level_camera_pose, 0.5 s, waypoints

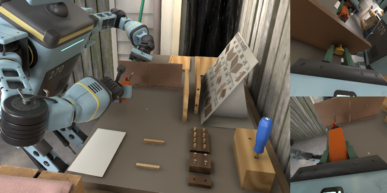R -92 460 924, 15 47 87, 99 -1 -17, 42. L -56 456 1148, -34 46 -82, -91 -39 15, 29. Base. Camera 551, 0 46 89, 100 0 0
R477615481515547587599499483042 L486614537466546418409461515029 B500500500

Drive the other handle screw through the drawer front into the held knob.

R477615483516547587598498482032 L486614537466546418409461516000
